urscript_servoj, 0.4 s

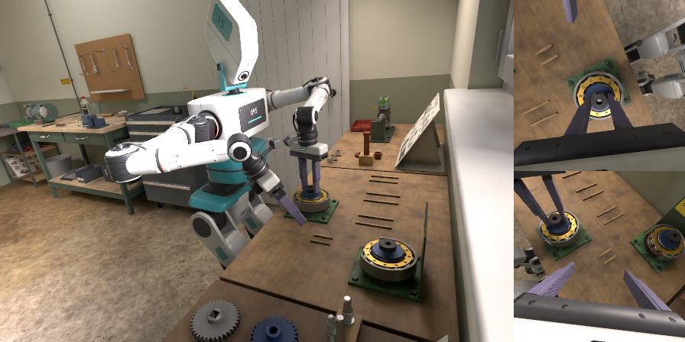R joints 77 90 -75 124 -81 62 -16, 416 -304 917, 33 38 -87, 75 -67 0, 119. L joints 101 -4 -99 83 -77 82 -23, 400 -94 892, 0 0 -100, -95 30 0, 39. Torso joints 309. Base. Camera 755 -1019 1363, -49 79 -36, 87 48 -12
servoj([1.3413, 1.5695, -1.3138, 2.1583, -1.4102, 1.0893, -0.2847]) # right
rq_move(18) # right
servoj([1.7678, -0.0702, -1.7339, 1.4413, -1.3526, 1.4269, -0.3976]) # left
rq_move(177) # left
set_torso([0.309])
set_base([0.000, 0.000, 0.0000])

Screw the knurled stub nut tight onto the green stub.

servoj([1.3412, 1.5701, -1.3141, 2.1584, -1.4099, 1.0888, -0.2855]) # right
servoj([1.7211, -0.0687, -1.6832, 1.4324, -1.3992, 1.4756, -1.2532]) # left
rq_move(254) # left
set_base([0.000, 0.000, 0.0002])
